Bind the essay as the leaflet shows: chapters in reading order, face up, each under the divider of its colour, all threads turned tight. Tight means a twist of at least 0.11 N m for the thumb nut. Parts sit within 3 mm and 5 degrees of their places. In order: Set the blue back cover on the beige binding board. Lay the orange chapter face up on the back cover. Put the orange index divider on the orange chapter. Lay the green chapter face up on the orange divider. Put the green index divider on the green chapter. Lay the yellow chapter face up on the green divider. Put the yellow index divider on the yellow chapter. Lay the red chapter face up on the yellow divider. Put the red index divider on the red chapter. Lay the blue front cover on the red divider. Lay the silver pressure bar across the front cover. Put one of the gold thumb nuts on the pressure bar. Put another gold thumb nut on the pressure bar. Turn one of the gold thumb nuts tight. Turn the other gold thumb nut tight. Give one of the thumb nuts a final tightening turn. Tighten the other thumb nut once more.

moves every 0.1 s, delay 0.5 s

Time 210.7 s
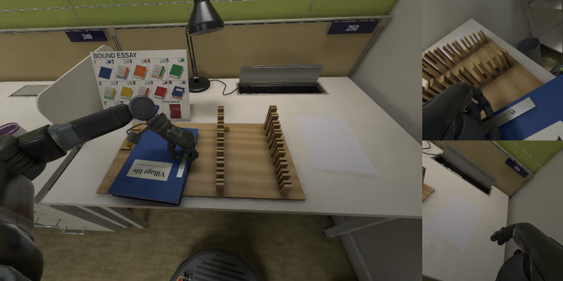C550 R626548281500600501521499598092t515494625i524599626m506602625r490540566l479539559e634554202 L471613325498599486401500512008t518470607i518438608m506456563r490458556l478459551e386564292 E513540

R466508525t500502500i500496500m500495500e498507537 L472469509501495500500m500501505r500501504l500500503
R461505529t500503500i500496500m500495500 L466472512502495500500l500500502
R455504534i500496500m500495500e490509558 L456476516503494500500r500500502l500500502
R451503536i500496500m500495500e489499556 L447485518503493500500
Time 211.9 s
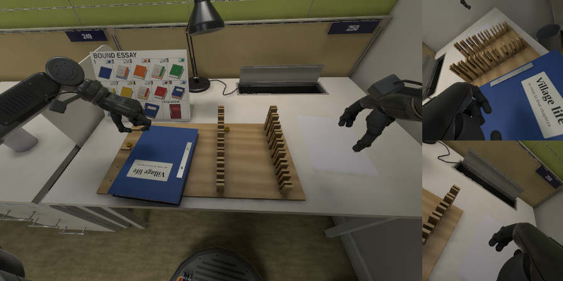C550 R579573319500600500521500598065t515507625i524587626m506586625r490540566l479539559e623566250 L427591340501600497401501490017t518476606i517430608m506457574r490460566l478460559e371553273 E513540

R455503542501500510500t500503500i500495500m500496500
R455504544501500511500i500495500m500495500
R455504544501500511500t500504500i500495500m500496500
R460509538502500510500i500495500m500496500e465501519
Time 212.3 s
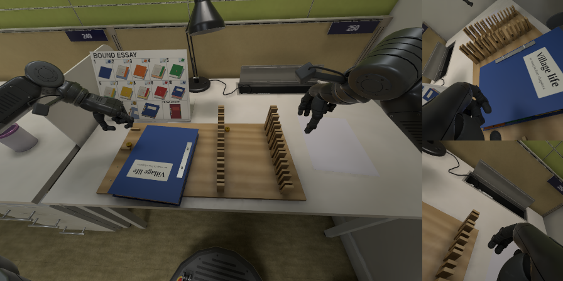C550 R558575336498600500521501598054t515512625i524582626m506580625r490540566l479539559e608566270 L414593345501600500401501483017t517475606i517430608m506457574r490460566l478460559e370553270 E513540

R467515531502500509500t500505500i500496500m500497500
R476524521501500507500t500504499
R484533511501500504500t500510498i500495499m500495499r500500499l500500499
R489539506t500503500i500499500m501499500r500500501l500500501
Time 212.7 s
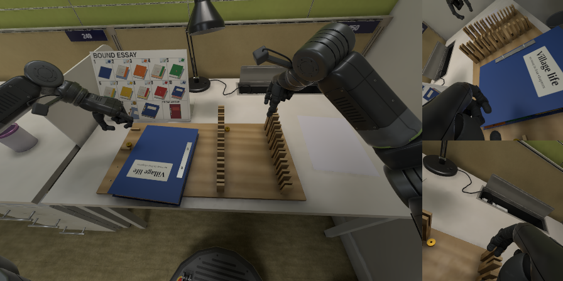C550 R537577354484599499521504598044t515516625i524575626m506574625r490540566l479539559e591566282 L414593345500600500401500483017t517475606i517430608m506457574r490460566l478460559e370553270 E513540

R491541503t500503500i500498500m500499500r500499500l500500501
R493537501t500498500i500501500m500501500r500500501
R494531500t500499500 L500499499
R497519500
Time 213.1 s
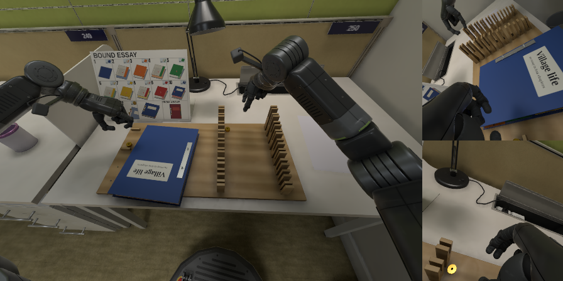C550 R525587364475597500520505598033t515523624i524570625m506570625r490541565l479539559e581570286 L414593345500600500401500483017t517475606i517430608m506457574r490460566l478460559e370553270 E513540

R499508499
hold
hold
hold
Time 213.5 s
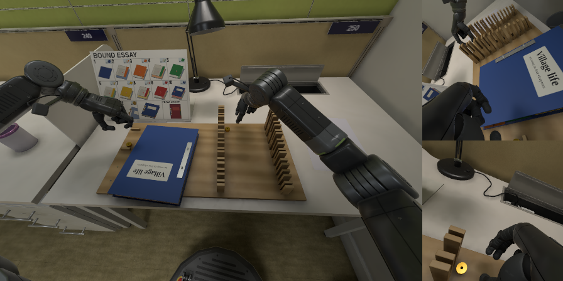C550 R521604366474597501520505598031t515524624i524570625m506570625r490540566l478539560e579579284 L414593345500600500401500483017t517475606i517430608m506457574r490460566l478460559e370553270 E513540

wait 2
R502497498 L502498498
hold
L502499499
hold
L501499499
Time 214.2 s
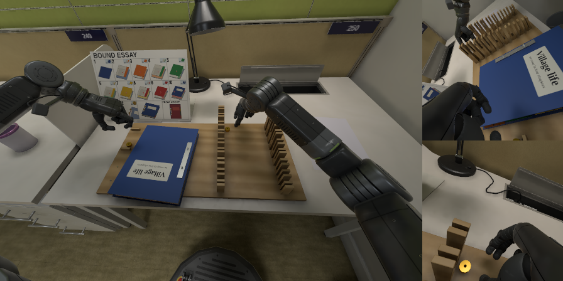C550 R521605366474597501520504598032t515524624i524570625m506570625r490540566l478539560e579580283 L414593345500600500401500483017t517475606i517430608m506457574r490460566l478460559e370553270 E513540

R499500499
R493503500e495499503
R486508500e490500504
R483512501
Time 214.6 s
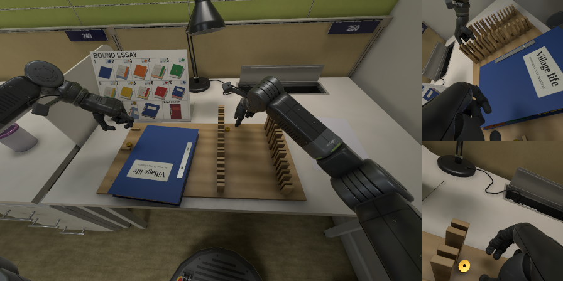C550 R521605366474597501520504598032t515524624i524570625m506570625r490540566l478539560e579580283 L415593345500600500401500483017t517475606i517430608m506457574r490460566l478460559e370553270 E513540

R485515501t500501500
R490516500t500505499i500498500m500498500r500500499l500500499
R493515499t500501500l501500500
R496511498t500504500l500500499
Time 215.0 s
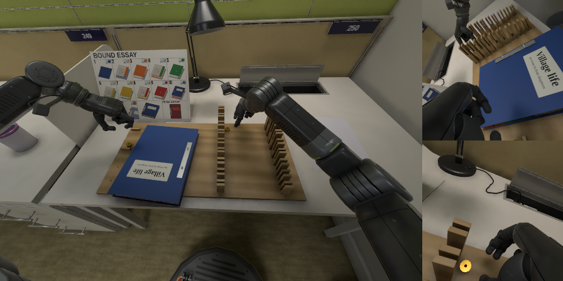C550 R518606366474597501520505598032t515524624i524570625m506570625r490540566l478539560e577580284 L415593344500600500401500483017t517475606i517430608m506457574r490460566l478460559e370553270 E513540

R498507499t500499500i500501500m500501500l501500500
R500503499t500499500i500500501m500500501
Ri500500501r500500501l500500501
Ri500499500
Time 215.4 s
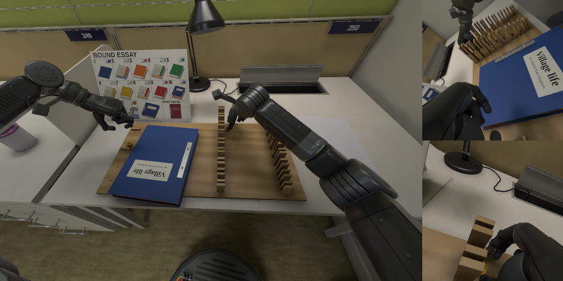C550 R513613366474597501520505598028t515526624i524569625m506569625r490540566l478539559e573583284 L415593345500600500401500483017t517475606i517430608m506457574r490460566l478460559e370553270 E513540

Rt500502500i500495499m500497499
Rt500504500i500493499m500494499
Rm500495500
Rt500503500i500496500m500496500
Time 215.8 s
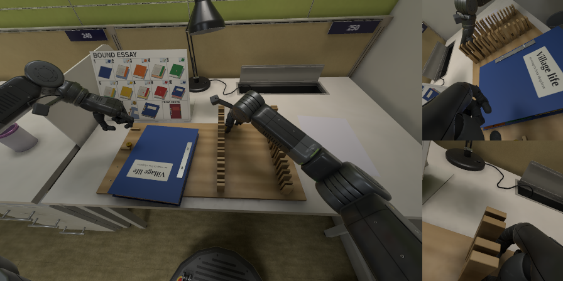C550 R512616366474597501520504598028t515526624i524569626m506569625r490540566l479539559e572584283 L415593345500600500401500483017t517475606i517430608m506457574r490460566l478460559e370553270 E513540

Rt500503500i500496500m500496500
Rt500499500i500500501m500496500
Ri500501500m500496500
Rt500501500i500498499m500501500
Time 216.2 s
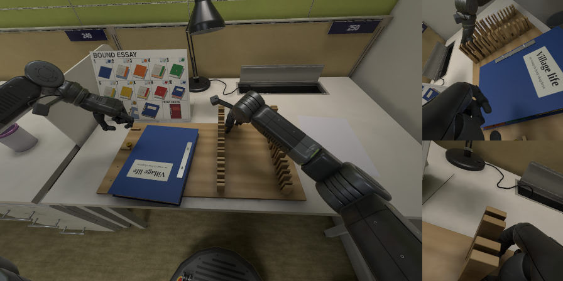C550 R512616366474597501520504598019t515529624i524562625m506563625r490540566l479539560e572584283 L415593345500600500401500483017t517475606i517430608m506457574r490460566l478460559e370553270 E513540

Rt501509498i499495498m500499499r500500499l500500499
Rt501513497i499493498m500497498r500500497l501500497
Rt501515496i498492498m500494498
Rt501510497i499493498m500495498r500500497l501501497
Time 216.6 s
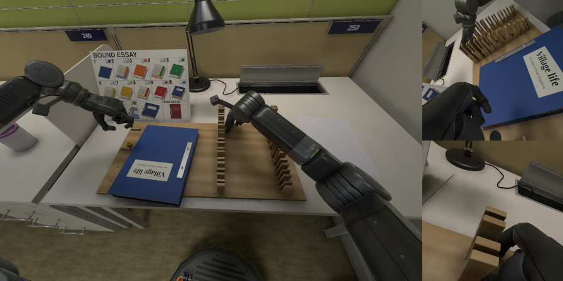C550 R512616366474597501520504598018t515528624i524562626m506560625r490540566l479539560e572584283 L415593345500600500401500483017t517475606i517430608m506457574r490460566l478460559e370553270 E513540

Rr500500497l501500497
Rt501510497i499493498r500500497
Rr500500497l500500498
R501496499
